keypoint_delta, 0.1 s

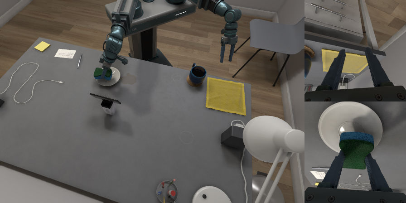R -281 730 595, -44 90 4, -8 0 -100, 43. L 454 723 693, 9 87 -49, 98 0 18, 45. Camera 796, 0 87 49, 100 0 0

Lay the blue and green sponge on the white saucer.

R515500508504500501500501510 L500500500500500500500500500
